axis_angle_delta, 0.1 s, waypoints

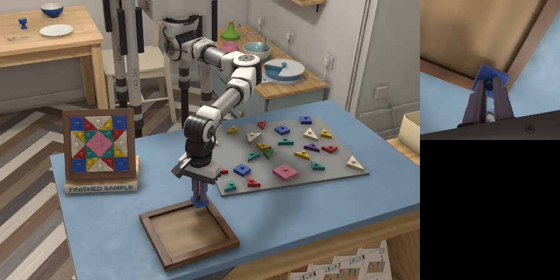R 836 -163 67, 0 1 -100, -77 -64 -1, 11. Base. Camera 1810 -553 936, -77 33 -54, 39 92 1

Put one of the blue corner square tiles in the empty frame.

position: -0.1 -0.1 -1.6; gripper: 0.0
base: 0.0 0.0 0.0
